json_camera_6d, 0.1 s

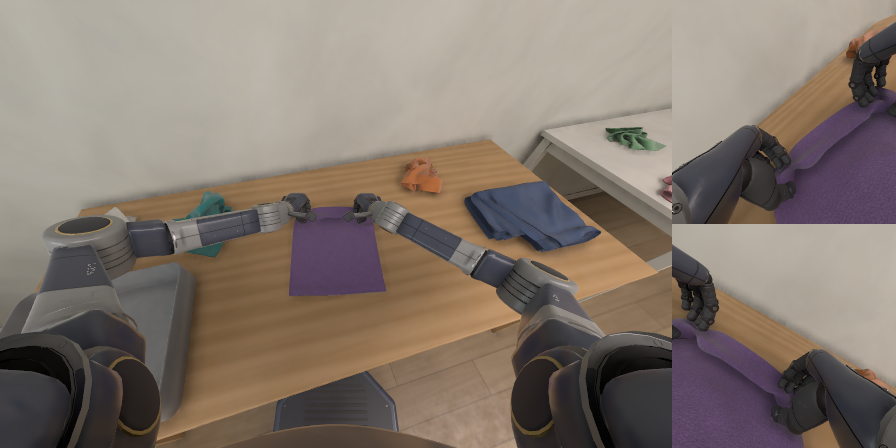R 77 -31 786, -17 42 89, -13 -91 40, 24, tips 13 26 125, 20 65 125, 4 65 125, -13 67 122, -28 65 109. L -105 -32 786, 18 42 89, -14 91 -40, 23, tips 11 -26 124, 20 -63 124, 4 -66 125, -13 -63 122, -28 -65 109. Base. Head 0 52. Camera 1426, 0 -62 -79
{"right": {"position": [0.077, -0.031, 0.786], "rotation": [-0.977, 0.043, -0.210, -0.126, -0.908, 0.400], "gripper": 0.024, "thumb": [0.013, 0.026, 0.125], "index": [0.020, 0.065, 0.125], "middle": [0.004, 0.065, 0.125], "ring": [-0.013, 0.067, 0.122], "little": [-0.028, 0.065, 0.109]}, "left": {"position": [-0.105, -0.032, 0.786], "rotation": [0.974, 0.050, -0.221, -0.136, 0.908, -0.396], "gripper": 0.023, "thumb": [0.011, -0.026, 0.124], "index": [0.020, -0.063, 0.124], "middle": [0.004, -0.066, 0.125], "ring": [-0.013, -0.063, 0.122], "little": [-0.028, -0.065, 0.109]}, "base": [0.000, 0.000, 0.000], "head": [-0.002, 0.902]}

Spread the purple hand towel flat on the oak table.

{"right": {"position": [0.077, -0.024, 0.780], "rotation": [-0.976, 0.045, -0.211, -0.136, -0.888, 0.440], "gripper": 0.021, "thumb": [0.015, 0.030, 0.125], "index": [0.019, 0.065, 0.124], "middle": [0.004, 0.065, 0.125], "ring": [-0.013, 0.068, 0.122], "little": [-0.028, 0.065, 0.109]}, "left": {"position": [-0.105, -0.025, 0.781], "rotation": [0.974, 0.052, -0.222, -0.147, 0.888, -0.437], "gripper": 0.027, "thumb": [0.011, -0.023, 0.125], "index": [0.020, -0.063, 0.124], "middle": [0.004, -0.067, 0.125], "ring": [-0.013, -0.064, 0.122], "little": [-0.028, -0.066, 0.109]}, "base": [0.000, 0.000, 0.000], "head": [0.000, 0.902]}
